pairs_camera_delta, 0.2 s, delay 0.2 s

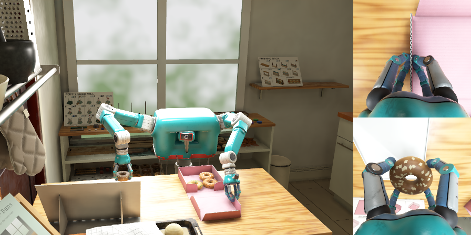R -287 310 1791, -2 97 26, 83 16 -54, 84, tips 0 -50 124, 44 0 123, 0 47 123, -47 0 123. L 293 419 1713, 10 96 -28, -57 -17 -81, 2, tips 0 7 123, 9 0 124, 0 -9 122, -8 0 123. Base. Camera 891, 2 -96 -27

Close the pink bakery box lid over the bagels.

R: position x=+106 y=-13 z=+47 rotation rx=+0.2 ry=+0.0 rz=-0.3 grip=-15 thumb thumb_x=+0 thumb_y=+7 thumb_z=+0 index index_x=-17 index_y=+0 index_z=-2 middle middle_x=-1 middle_y=-16 middle_z=-2 ring ring_x=+16 ring_y=+1 ring_z=-2 | L: position x=+0 y=+0 z=+0 rotation rx=+0.1 ry=+0.0 rz=+0.0 grip=-2 thumb thumb_x=+0 thumb_y=-12 thumb_z=-7 index index_x=-18 index_y=+2 index_z=-10 middle middle_x=+0 middle_y=+15 middle_z=-9 ring ring_x=+17 ring_y=+2 ring_z=-10 | base forward=+0 left=+0 turn_left=+0.0
